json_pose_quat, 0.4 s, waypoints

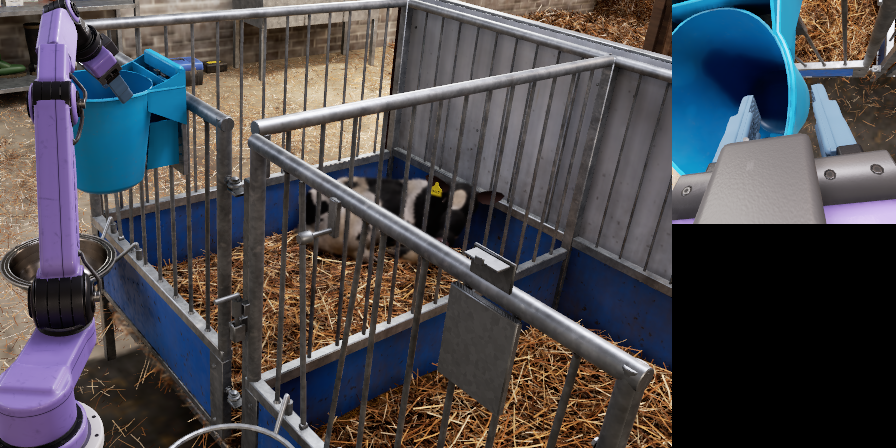R 365 578 1267, 54 34 -77, 20 -94 -27, 51. Camera -174 -820 1725, 56 69 -46, 80 -60 7
{"arm": {"position": [0.365, 0.578, 1.267], "rotation": [0.162, -0.938, -0.055, -0.300], "gripper": 0.051}}

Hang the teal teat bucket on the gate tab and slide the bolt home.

{"arm": {"position": [0.382, 0.585, 1.241], "rotation": [0.126, -0.943, -0.068, -0.301], "gripper": 0.042}}
